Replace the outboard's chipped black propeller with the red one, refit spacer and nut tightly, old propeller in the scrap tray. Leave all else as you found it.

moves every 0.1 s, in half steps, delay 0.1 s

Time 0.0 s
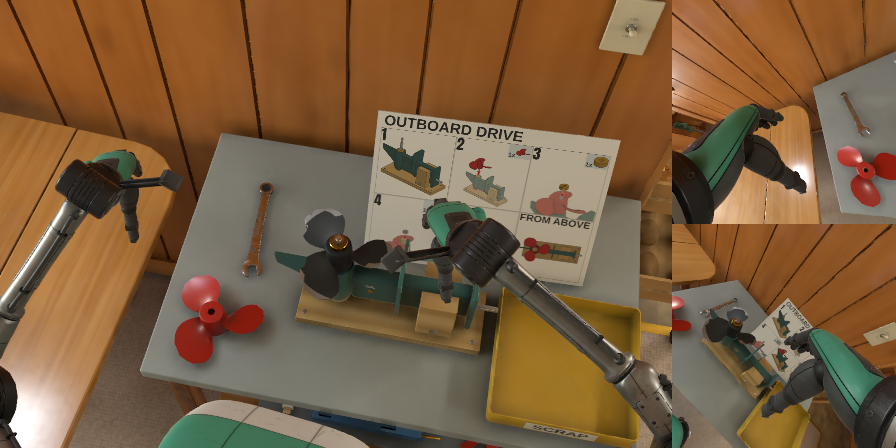C559 R537758388500600501487499599096t515488623i521606624m504606625r487607622l472604602e601733308 L423770420500600501513501401096t515512623i521394624m504394625r487393622l472396602e380767339

hold
Lm500502500
Li498500500m500519499r500511501l500502501
Li496500500m500544485r500542494l502524507
Li495500500m501555462r502563467l506554496
Lm502541456r503551448l507561468
Li498500500m502517469r502523457l504537454
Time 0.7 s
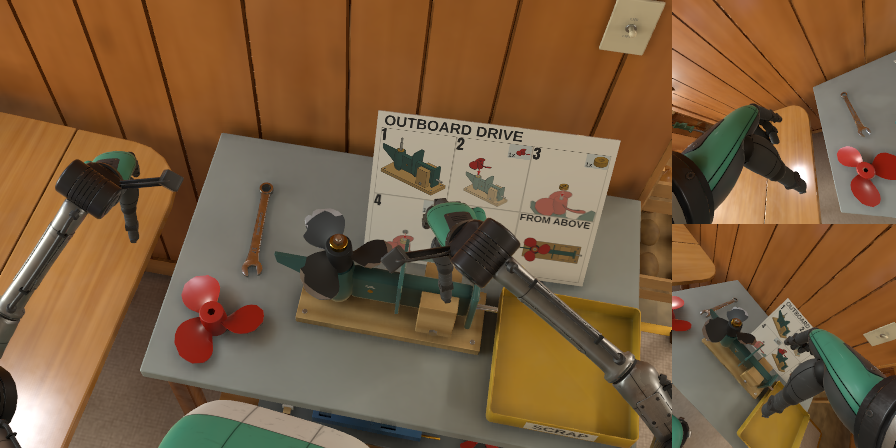C559 R537758388500600501487499599096t515488623i521606624m504606625r487607622l472604602e601733308 L423770420500600501513501401076t515512623i517395624m505448599r488450602l476438605e380767339

Ll502511463
Lm500501494l501500487
Lm500500496r500500498l501500498
Rt507504501i500503499m500501500 Lm500500497r500500498l500500498
Rt537527501i501509496m500509499r500504499 Ll500500498
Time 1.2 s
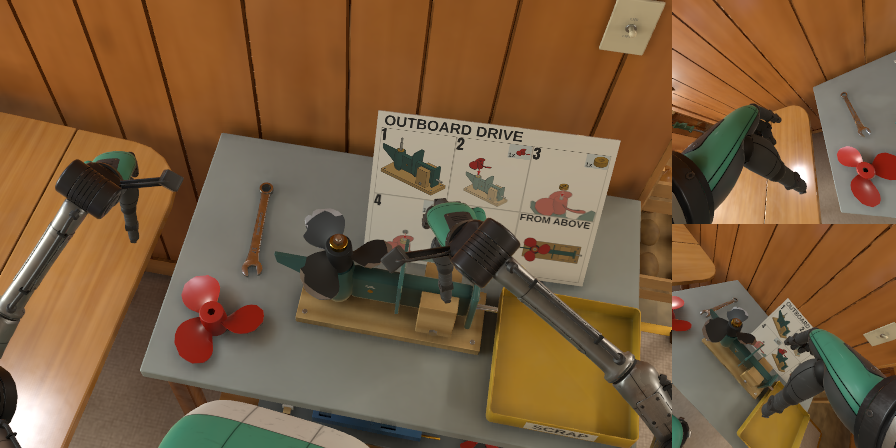C559 R537758388500600501487499599096t515488623i521606624m504606625r487607622l472604602e601733308 L423770420500600501513501401072t515512623i515394624m506456575r490461570l479462563e380767339

Rt558557487i503525486m500522495r499513495l497504497 Lr500500498l500500498
Rt550582467i505530479m500539482r497528485l494509493 Lr500500498
Rt510587453i505527478m500535479r496531480l490516486
Rt485561464i503516485r496521484l491516485 Lr500499499
Ri501505494l494508492 Lr500499499
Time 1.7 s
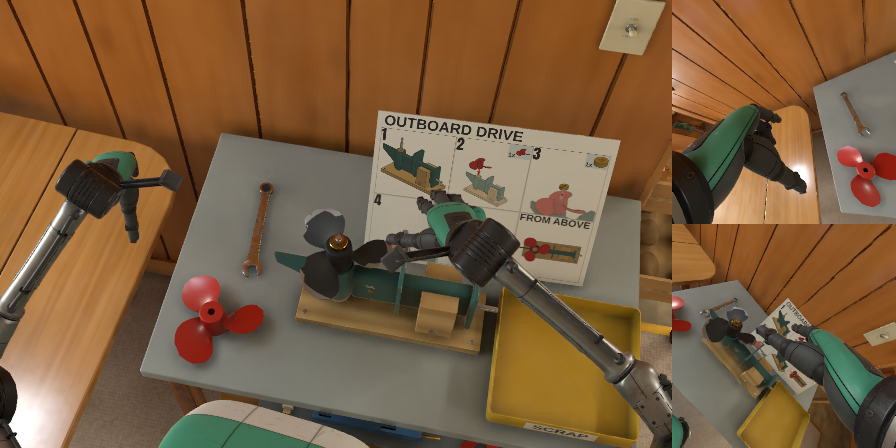C559 R537758388500600501487499599044t575583586i526637605m504648607r484638605l465614595e601733308 L423770420500600501513501401072t515512623i515394624m506456575r490461567l479461560e380767339

Rt489509495i501503497m501500501r499502498
Rt493498505i501492507m501475517r501488510l499499501
Rt491489513i502481515m501418516r504440521l503474513
Rt484483516i502475518m501394475r507402492l512434505
Rt479482512m501423445r506414450l516423471
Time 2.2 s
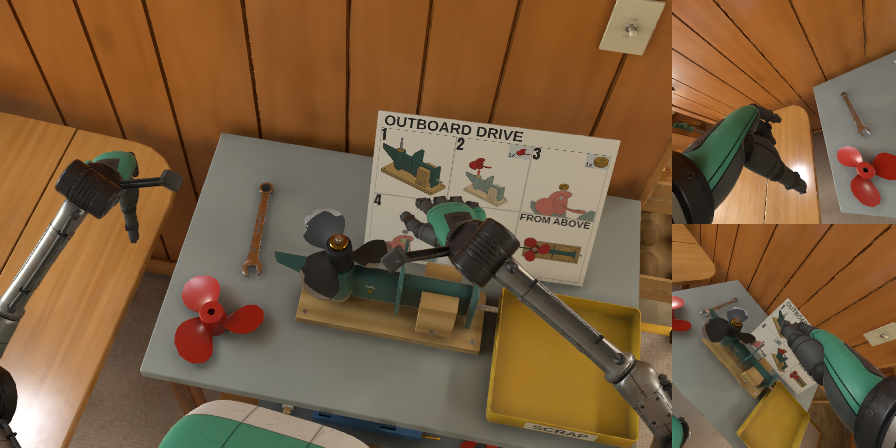C559 R537758388500600501487499599001t553594586i528628612m505593625r485603621l464602601e601733308 L423770420500600501513501401072t515512623i515394624m506456575r490460566l479461560e380767339

Ri501490505m501470450r505458439l511450450
Rt490497499i500493503m500496479l506486461
Rt496497501m500500493l503501484
Rt499497501m500501494l501501496
B500501496
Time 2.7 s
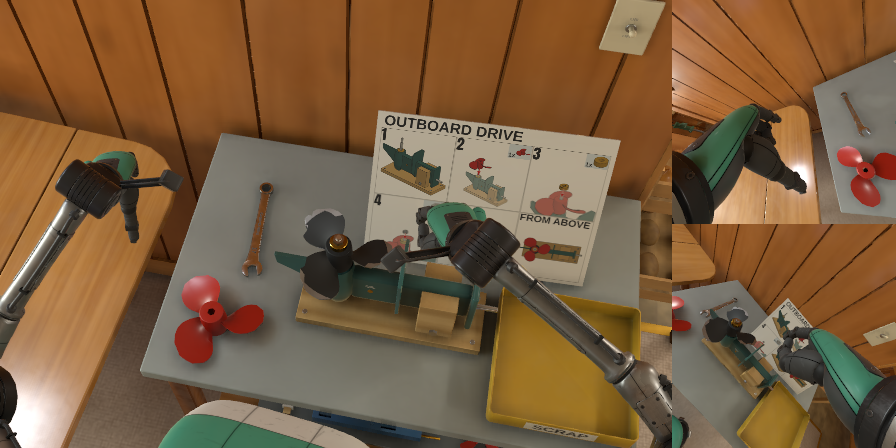C559 R537758388500600501487499599000t533580593i529611621m505540567r490538559l478537556e601733308 L423770420500600501513501401072t515512623i515394624m506456575r490460566l479461560e380767339

Rm500500498l500500499 B501504486
B502508472
B504511458
B505514445
B506517435
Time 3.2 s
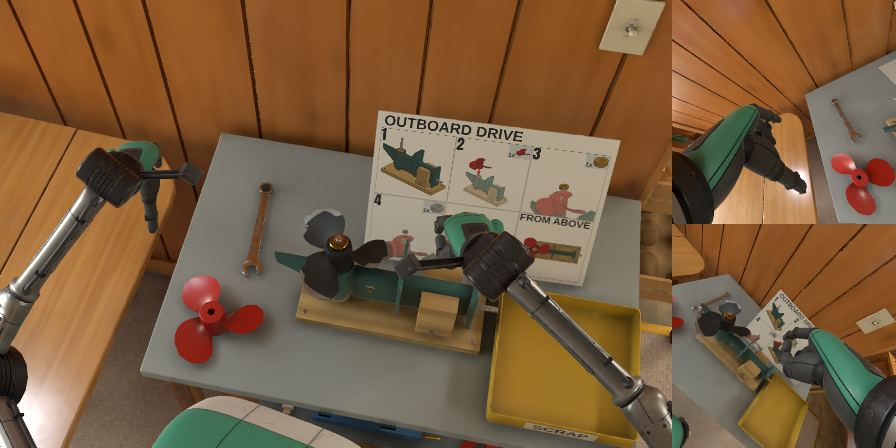C559 R543758383500600501496499600000t533578595i529610621m506540564r490538559l478537555e600733300 L433770425501600501503501400072t515512623i515394624m506456575r490460566l479461560e382767347

B506519428
B507520424
B507520422
B507520423
B506519428
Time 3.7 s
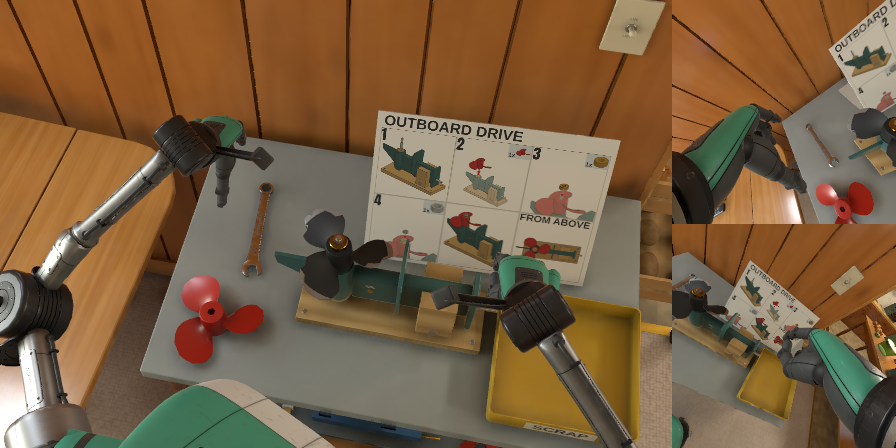C559 R559758367500600501522499597000t533578595i529610621m506540564r490538559l478537555e593733272 L463770436501600500477501403072t515512623i515394624m506456575r490460566l479461560e393767373

B505517437
B504513448
B503510460
R502500499 B502507473
hold
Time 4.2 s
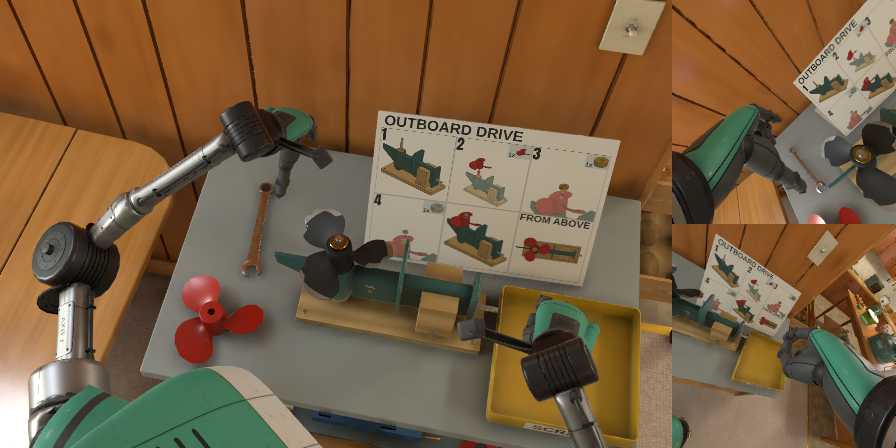C559 R568758353500600501540499591000t533578595i529610621m506540564r490538559l478537555e581733251 L487770439501600500459501409072t515512623i515394624m506456575r490460566l479461560e407767391

hold
hold
hold
hold
R503500498
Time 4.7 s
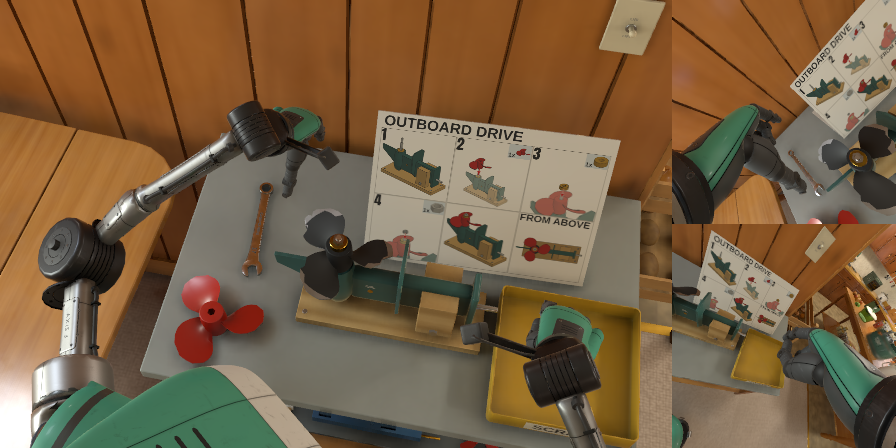C559 R568758352500600501542499591000t533578595i529610621m506540564r490538559l478537555e580733250 L488770439501600500458501409072t515512623i515394624m506456575r490460566l479461560e409767393

R511500495502500503500
R519500492503500505500e505520487
R526500489505498507500e503522480
R530502487506496508500e505530479
R531506488507494510500e511542480
